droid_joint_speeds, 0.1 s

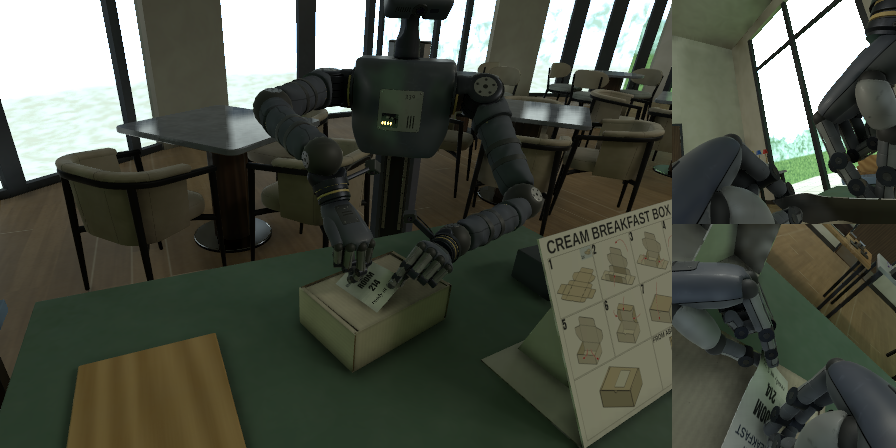R joints 88 14 -95 54 93 -48 -2, 712 -23 895, 0 0 -100, 75 66 0, 0, tips 15 41 124, 24 50 125, 6 50 125, -10 41 60, -22 40 55. L joints 41 24 -53 78 120 18 -52, 727 56 894, 70 -53 -48, -61 -10 -79, 0, tips 18 -43 123, 21 -52 126, 6 -45 62, -10 -43 56, -22 -42 51. Torso joints 632. Base. Camera 1351 63 1311, -88 -17 -44, -21 98 3

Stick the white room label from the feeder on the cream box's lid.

[-0.07, -0.02, -0.01, -0.02, -0.04, 0.06, 0.00, 1.00, 0.000, 0.000, 0.000, 0.000, 0.000, 0.000, 0.000, 0.000, 0.000, 0.000, 0.000, 0.000, 0.000, 0.000, 0.000, -0.01, 0.00, 0.01, 0.00, -0.02, 0.00, 0.01, 1.00, 0.000, 0.000, 0.000, 0.000, 0.000, 0.000, 0.000, 0.000, 0.000, 0.000, 0.000, 0.000, 0.000, 0.000, 0.000, 0.003, 0.000, 0.000, 0.00]
